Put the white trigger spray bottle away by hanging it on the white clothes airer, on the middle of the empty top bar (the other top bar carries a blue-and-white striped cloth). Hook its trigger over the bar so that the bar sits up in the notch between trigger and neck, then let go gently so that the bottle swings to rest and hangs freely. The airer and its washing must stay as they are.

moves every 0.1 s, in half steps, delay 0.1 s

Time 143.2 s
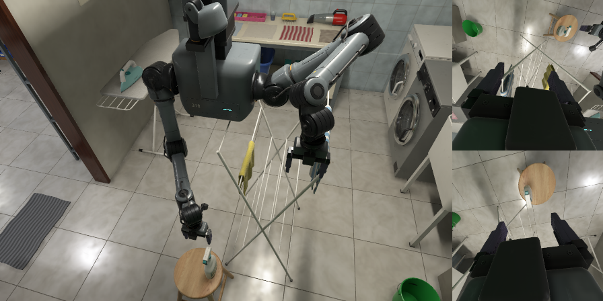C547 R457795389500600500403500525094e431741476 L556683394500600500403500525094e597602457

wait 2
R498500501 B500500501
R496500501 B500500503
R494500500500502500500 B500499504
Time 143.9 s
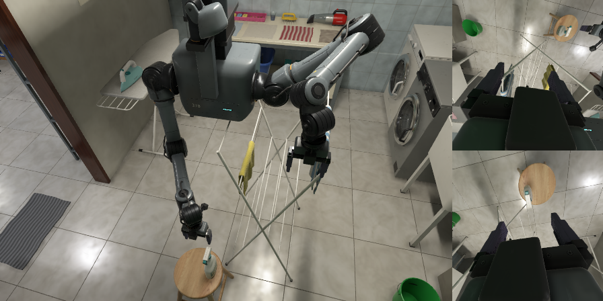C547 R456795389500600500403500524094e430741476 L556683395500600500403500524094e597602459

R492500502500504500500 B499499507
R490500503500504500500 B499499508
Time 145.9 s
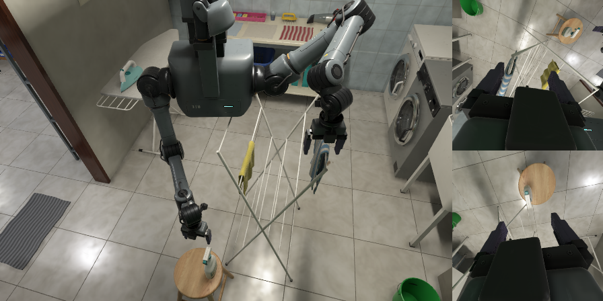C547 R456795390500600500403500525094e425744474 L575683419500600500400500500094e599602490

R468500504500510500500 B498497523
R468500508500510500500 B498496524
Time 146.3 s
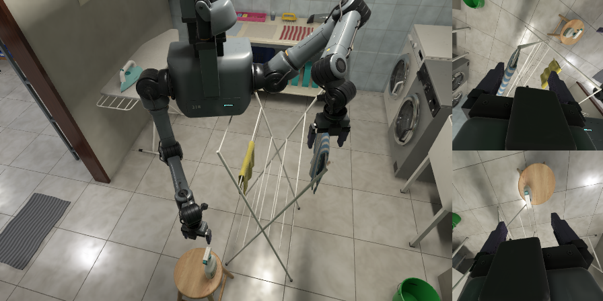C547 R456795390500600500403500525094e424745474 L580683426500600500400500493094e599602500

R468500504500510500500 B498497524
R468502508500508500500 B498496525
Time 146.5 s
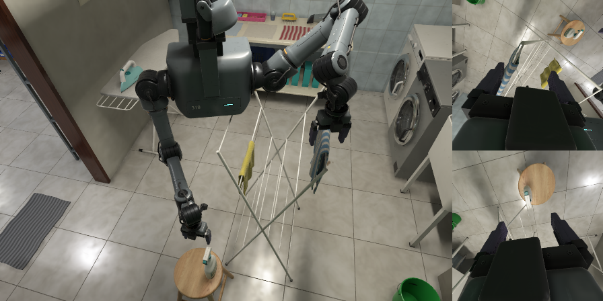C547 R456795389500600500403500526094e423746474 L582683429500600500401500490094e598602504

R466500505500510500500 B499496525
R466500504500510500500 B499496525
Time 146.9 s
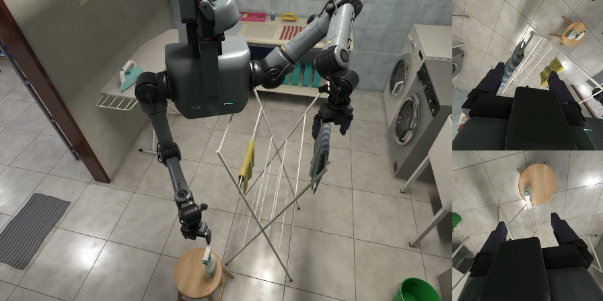C547 R456795389500600500403500525094e422746473 L586683439500600500402500481094e596602514

R467500506500510500500 B499496524
R467500504500510500500 B499496524
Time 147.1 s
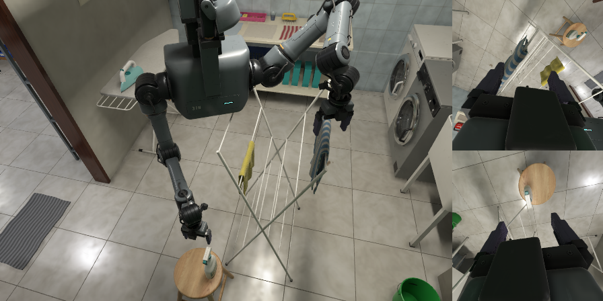C547 R456795390500600500403500525094e421747473 L587683443500600500402500479094e595602519

R467500505500510500500 B498497524
R470500507500508500500 B498497524
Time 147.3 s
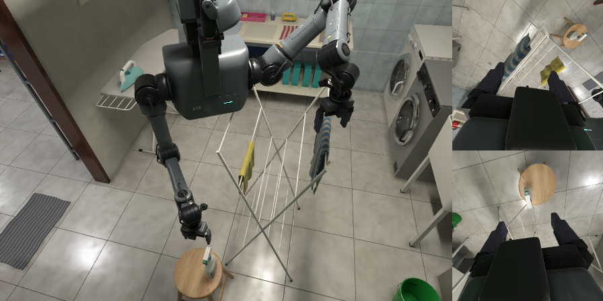C547 R456795390500600500403501526094e421747473 L589683448500600500403500474094e594602524

R471500505500508502500 B499497523
R469500502500510502500 B499496523
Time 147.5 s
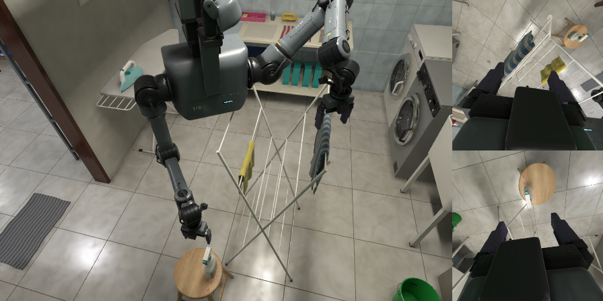C547 R456795390500600500403500525094e420747472 L590683452500600500404500471094e592602528

R470500506500510500500 B499496522
R471500507502508500500 B498497522
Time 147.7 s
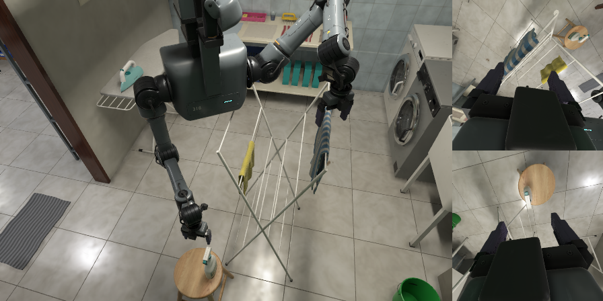C547 R456795389500600500403500525094e419747472 L591683457500600500406500467094e591602532

R472500503500508500500 B498497521
R474500503500508500500 B499497520
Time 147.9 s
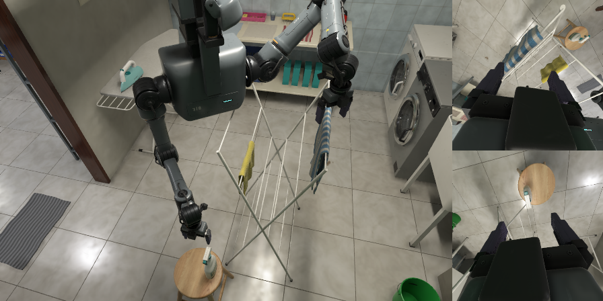C547 R456795389500600500403500525094e419747472 L592683460500600500406500465094e589602536

R472500504500508500500 B499497520
R476500503500508500500 B499498519
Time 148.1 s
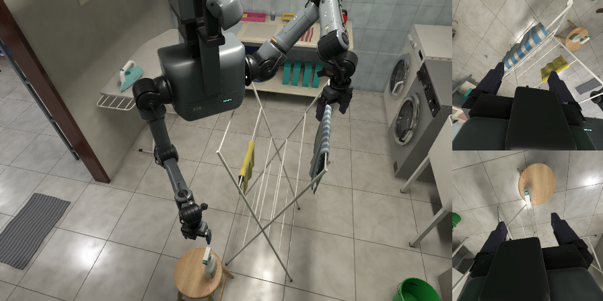C547 R456795389500600500403500525094e418747472 L593683465500600500408500461094e587602540

R477500507500508500500 B499498518
R477500505500506500500 B499497518
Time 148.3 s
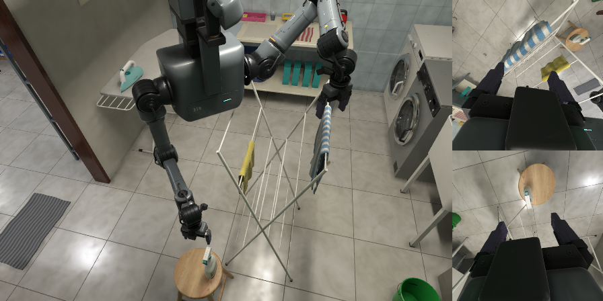C547 R456795390500600500403500525094e418747472 L593683468500600500409500459094e586602543

R478500503500506500500 B499497517
R478500502500506500500 B499498516
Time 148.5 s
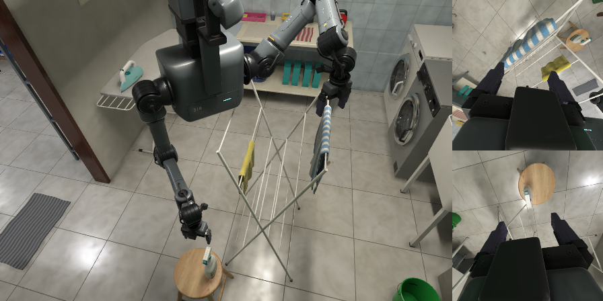C547 R456795389500600500403500525094e418747471 L594683471500600500410500456094e584602546

R481500503500506500500 B499498515
R483500504500506500500 B499498514
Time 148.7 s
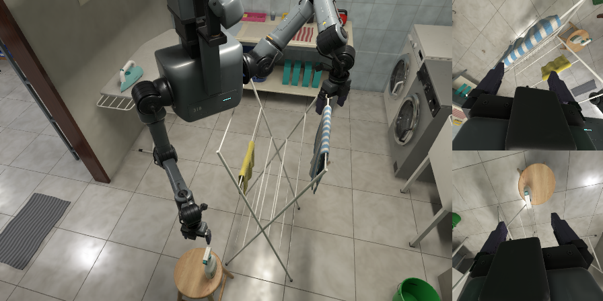C547 R456795390500600500403500525094e418747471 L594683474500600500411500454094e583602549

R482500501500506500500 B499498513
R484500502500504500500 B499498512
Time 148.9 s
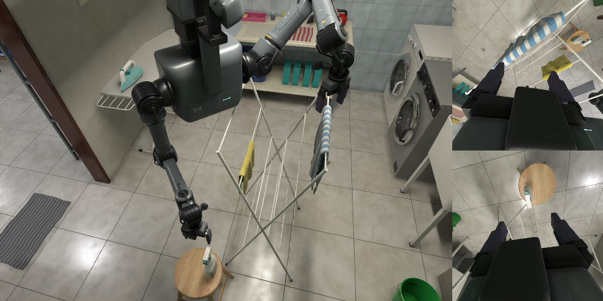C547 R456795390500600500403500525094e417747471 L594683476500600500412500453094e581602551

R486500502500504500500 B499499511
R486500502500504500500 B499499509
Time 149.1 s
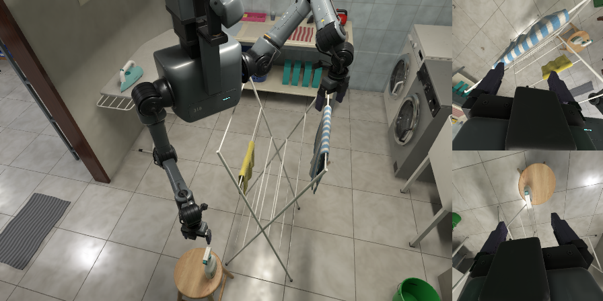C547 R456795390500600500403500525094e417747471 L594683479500600500413500451094e580602553

R490500502500504500500 B500499508
R491500500 B500499508
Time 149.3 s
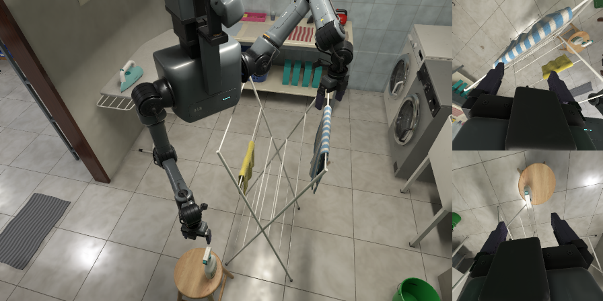C547 R456795390500600500403500525094e417747471 L594683480500600500413500450094e579602555

R491500500500502500500 B500499507
R492500503500502500500 B499499505
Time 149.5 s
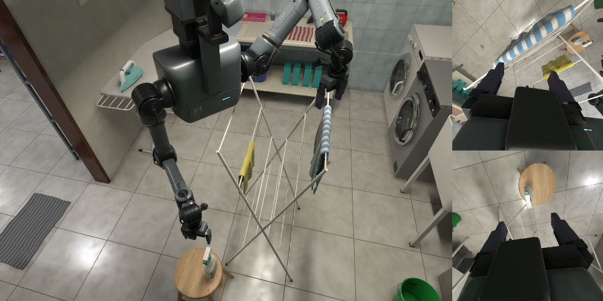C547 R456795389500600500403500525094e417747471 L594683482500600500414500449094e579602556

R493500501 B499499504
R496500500500502500500
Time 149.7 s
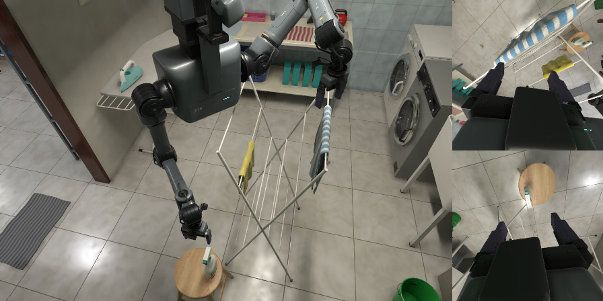C547 R456795390500600500403500525094e417747471 L594683483500600500414500448094e578602557

B500500502
hold
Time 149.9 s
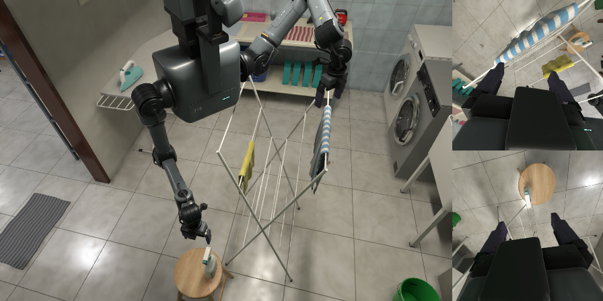C547 R456795390500600500403500525094e417747471 L594683483500600500415500448094e578602557

hold
hold
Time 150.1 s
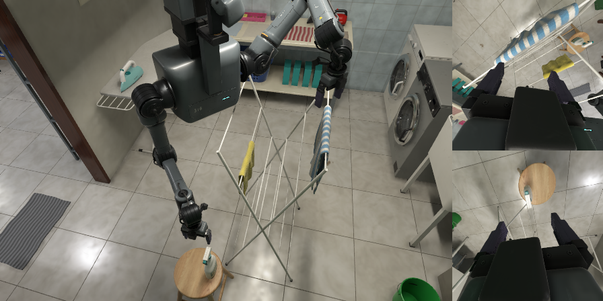C547 R456795390500600500403500525094e417747471 L594683483500600500415500448094e578602557

R505522507492500503474
R512546515484500505500
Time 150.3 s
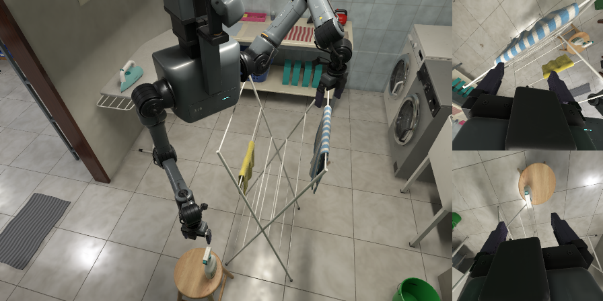C547 R457795390500600499403500525094e415747472 L594683483500600500415500448094e578602557

R514570525477500506500
R516584530472500506500
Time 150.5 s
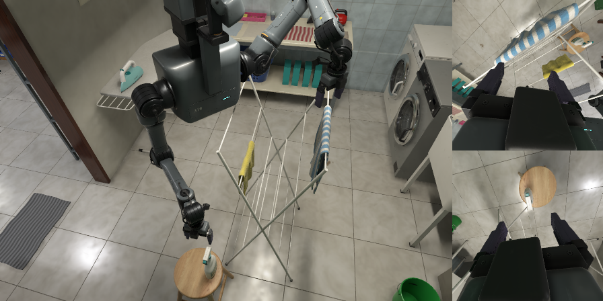C547 R458802392497600492403500525094e406746471 L594683483500600500415500448094e578602557

R512590538472500506500
R510592539472500506500
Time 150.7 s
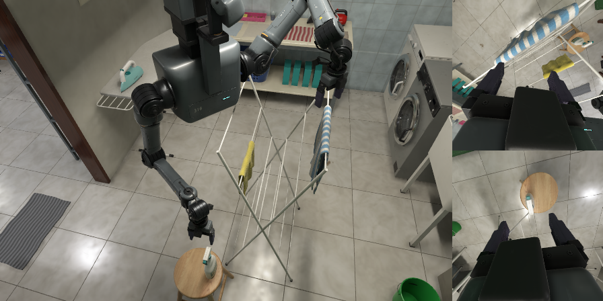C547 R460814397494598479403499525068e395744466 L594683483500600500415500448094e578602557

R507594535475500505500
R503594533478498504500
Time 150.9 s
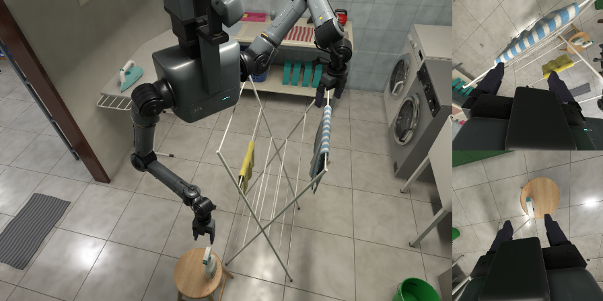C547 R461824400491595469403499525068e391742458 L594683483500600500415500448094e578602557

R503582526480498503500
R502566519482500504500
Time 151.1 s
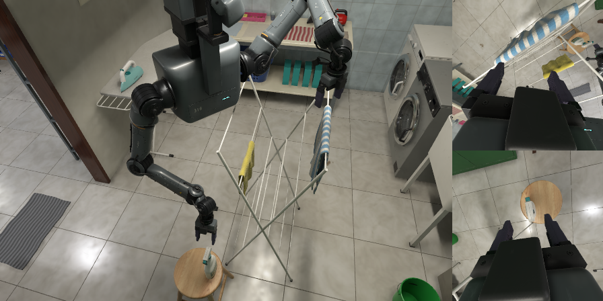C547 R461834403490592462403500525068e393743454 L594683483500600500415500448094e578602557

R504544511487500503500
R503528508495500502500
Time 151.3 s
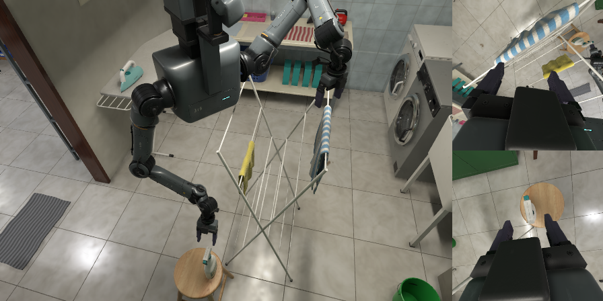C547 R461839405489590457403500525068e397743454 L594683483500600500415500448094e578602557

R499514502497500501500
hold
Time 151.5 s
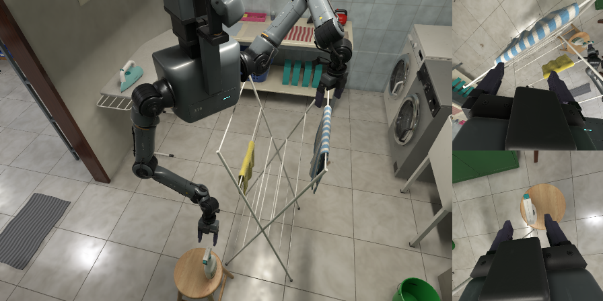C547 R461841405488589456403500525068e398744454 L594683483500600500415500448094e578602557

R500500500
hold
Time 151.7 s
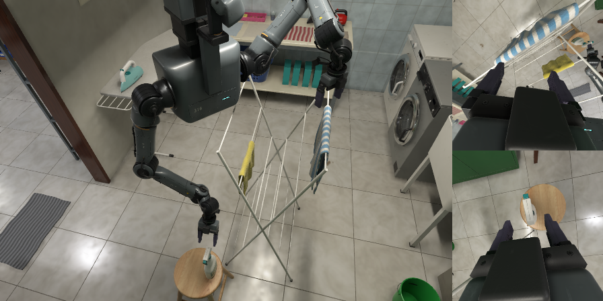C547 R461841405489589456403500525068e398744454 L594683483500600500415500448094e578602557

hold
R496524494500498500494
R495550484
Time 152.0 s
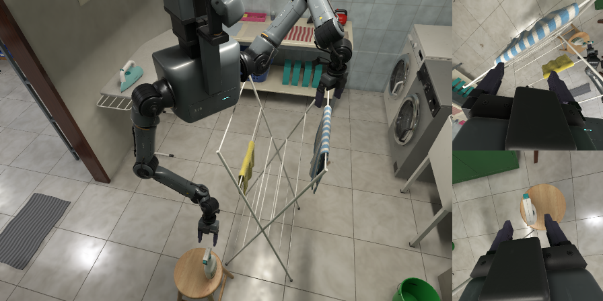C547 R461843404489589456403500524068e399744454 L594683483500600500415500448094e578602557

R497568480500498500500
R497574480
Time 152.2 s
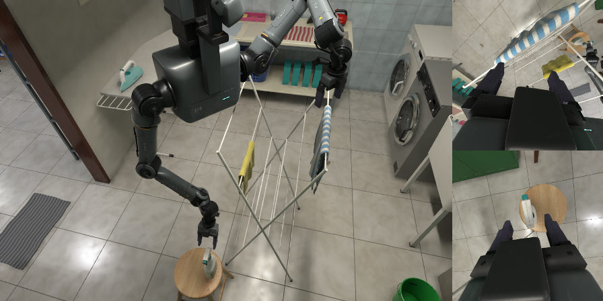C547 R460851402489589456403500524062e404745454 L594683483500600500415500448094e578602557

R496570487
R496560494
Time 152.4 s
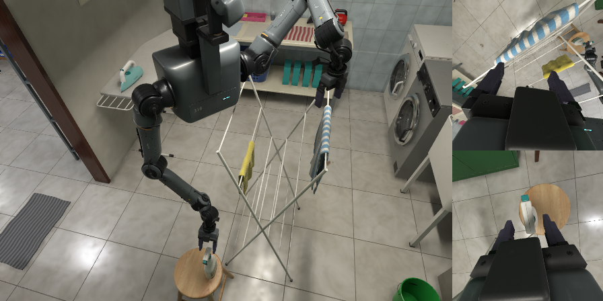C547 R460859400489589455403500524062e411746454 L594683483500600500415500448094e578602557

R499546497
R501532498
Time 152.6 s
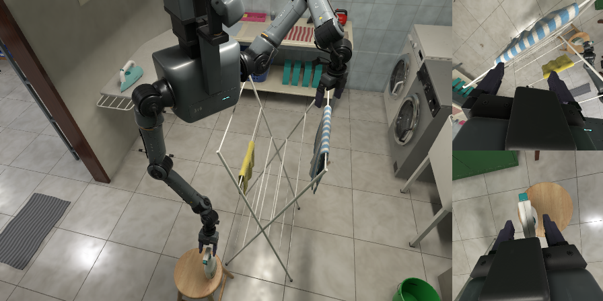C547 R460865400489589456403500524062e417746453 L594683483500600500415500448094e578602557

R500516500
hold
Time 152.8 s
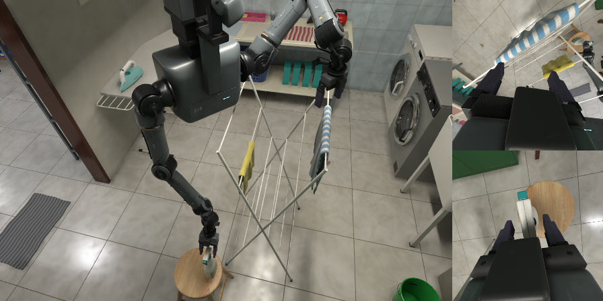C547 R460866400489589456403500524062e420746453 L594683483500600500415500448094e578602557

hold
R498498499502498501460
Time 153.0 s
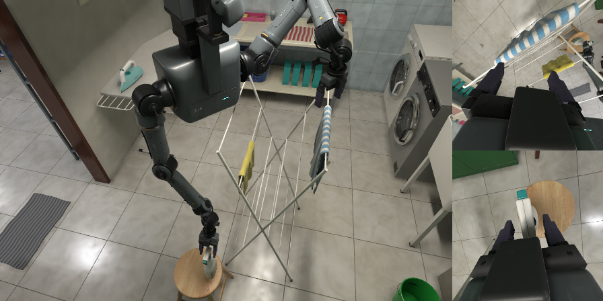C547 R460866400489589456403500523062e419746453 L594683483500600500415500448094e578602557

R500500500502498501460
R500500500500500500460
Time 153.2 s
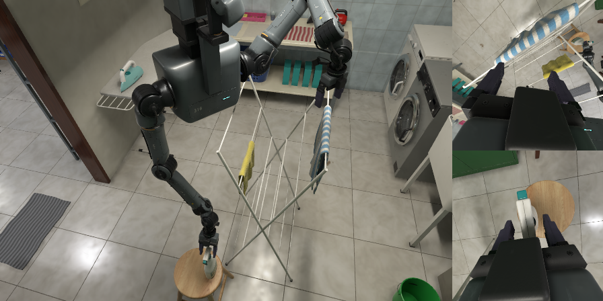C547 R459866400489589456403499523053e419746453 L594683483500600500415500448094e578602557

R502500501500502500460
R500500500500500500460
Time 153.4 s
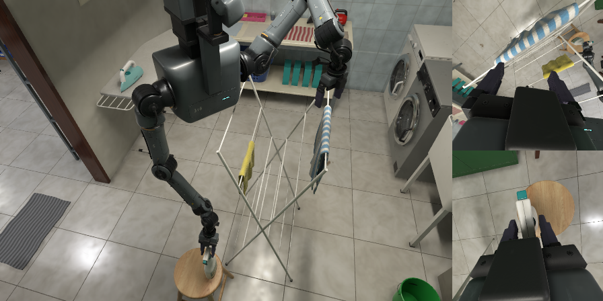C547 R460866400489589456403499523032e419746453 L594683483500600500415500448094e578602557

R501500498500500500468
hold
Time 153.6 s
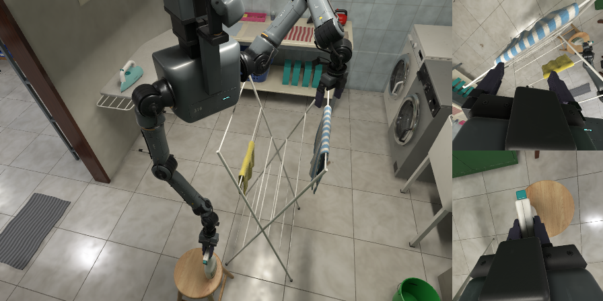C547 R459866400489589456403499523028e419746453 L594683483500600500415500448094e578602557

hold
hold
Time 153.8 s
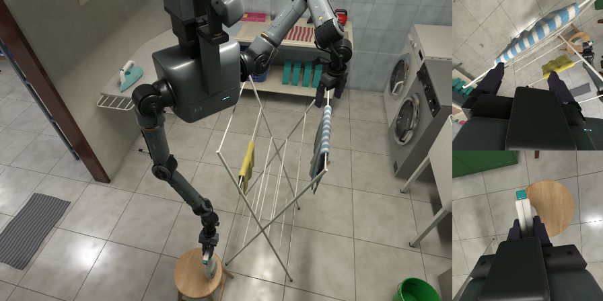C547 R460866400489589456403499523028e419746453 L594683483500600500415500448094e578602557

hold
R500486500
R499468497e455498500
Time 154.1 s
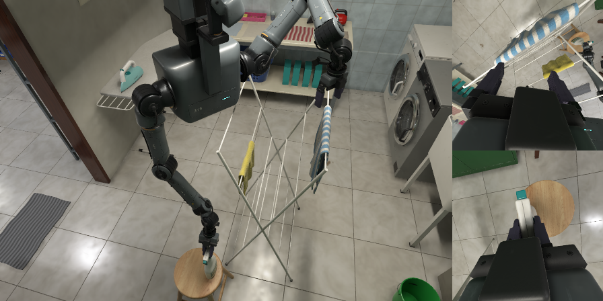C547 R460866400489589457403499523028e418746453 L594683483500600500415500448094e578602557

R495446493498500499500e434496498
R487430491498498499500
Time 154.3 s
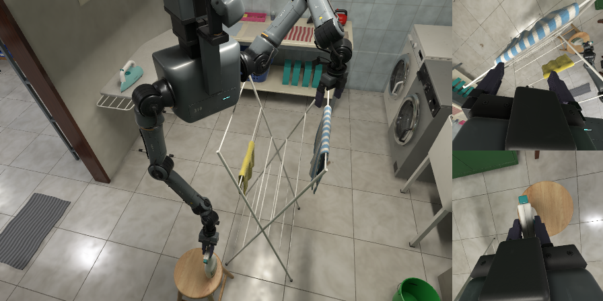C547 R459858399489589456403500523030e411746453 L594683483500600500415500448094e578602557

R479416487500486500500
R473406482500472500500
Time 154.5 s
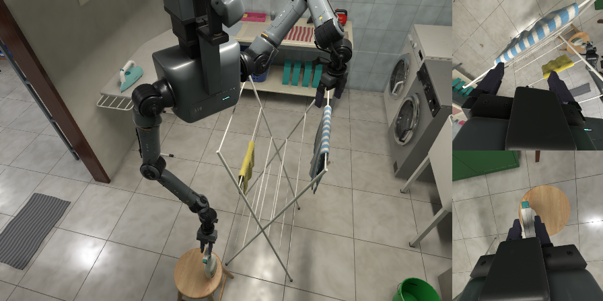C547 R458850398491589456402500519025e400744453 L594683484500600500415500448094e578602557

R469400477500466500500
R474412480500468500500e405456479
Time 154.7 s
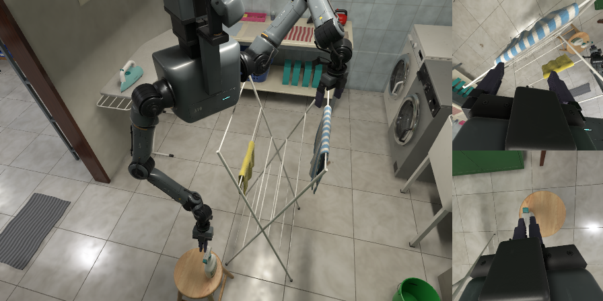C547 R454839396497589455400500506000e388740451 L594683483500600500415500448094e578602557

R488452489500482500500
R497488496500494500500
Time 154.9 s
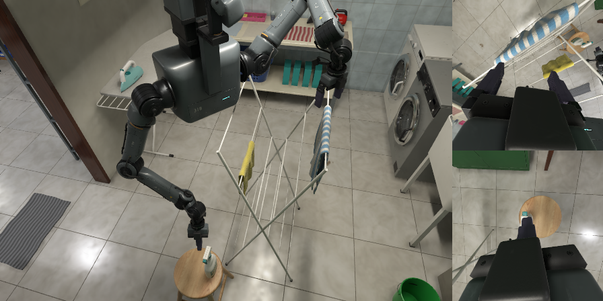C547 R452833394501589455400500498000e382737449 L594683483500600500415500448094e578602557

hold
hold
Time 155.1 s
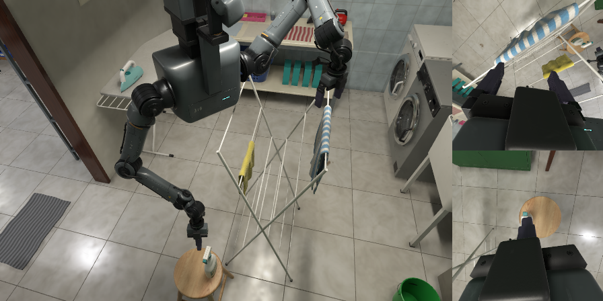C547 R453833395501589455400500498000e382737449 L594683484500600500415500448094e578602557

hold
R508508511500506500540
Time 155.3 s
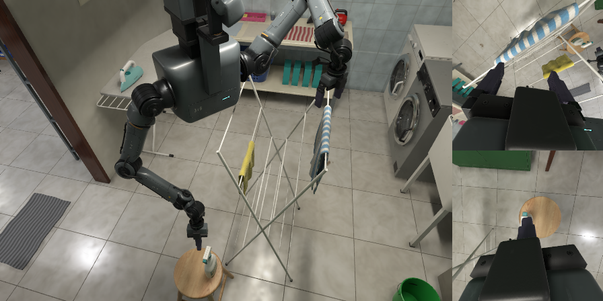C547 R453833394501589455400500499000e382737449 L594683483500600500415500448094e578602557

R518518522500514500540
R529530535500520500540
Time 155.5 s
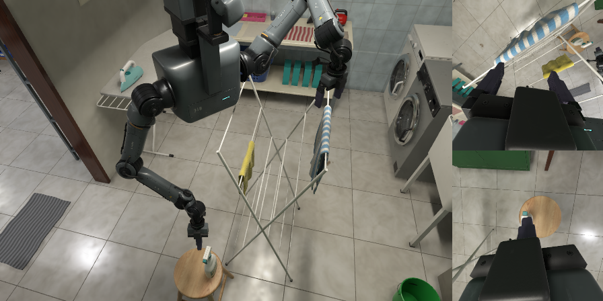C547 R454835397499589455400500503000e385738450 L594683483500600500415500448094e578602557

R531534540500524500540
R528530537500524500540
